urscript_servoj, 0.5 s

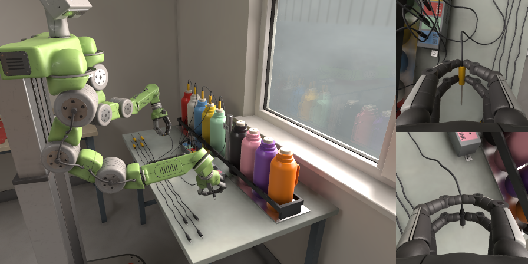R joints 1 -26 67 57 56 -95 35, 537 -92 81, 33 45 -83, 94 -21 26, 0, tips 18 -5 129, 18 4 129, -18 10 129, -18 -10 129. L joints 54 2 68 27 72 -134 17, 416 502 107, 20 -34 -92, -95 -31 -9, 2, tips 18 9 146, 18 -9 146, -18 -12 146, -18 13 147. Torso joints 684. Base. Camera 234 -1089 791, 22 89 -39, 97 -24 -1
servoj([0.0221, -0.4462, 1.1768, 1.0023, 0.9840, -1.6648, 0.6188]) # right
rq_move(255) # right
set_thumb([0.018, -0.005, 0.129]) # right
set_index([0.018, 0.004, 0.129]) # right
set_middle([-0.018, 0.010, 0.129]) # right
set_ring([-0.018, -0.010, 0.129]) # right
servoj([0.9395, 0.0306, 1.1879, 0.4731, 1.2527, -2.3380, 0.3022]) # left
rq_move(252) # left
set_thumb([0.018, 0.009, 0.146]) # left
set_index([0.018, -0.009, 0.146]) # left
set_middle([-0.018, -0.012, 0.146]) # left
set_ring([-0.018, 0.013, 0.147]) # left
set_torso([0.684])
set_base([0.000, 0.000, 0.0000])

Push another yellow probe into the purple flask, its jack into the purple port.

servoj([0.1772, -0.4914, 1.0972, 1.0977, 1.1945, -1.4301, 0.5250]) # right
set_thumb([0.018, 0.014, 0.113]) # right
set_index([0.018, -0.024, 0.103]) # right
set_middle([-0.018, -0.020, 0.105]) # right
set_ring([-0.018, 0.019, 0.104]) # right
servoj([0.8268, -0.1735, 1.3703, 0.4931, 1.5280, -2.3378, 0.5400]) # left
rq_move(254) # left
set_thumb([0.018, 0.002, 0.143]) # left
set_index([0.018, 0.000, 0.142]) # left
set_middle([-0.018, -0.001, 0.142]) # left
set_ring([-0.018, 0.002, 0.142]) # left
set_torso([0.682])
set_base([0.000, 0.000, -0.0001])
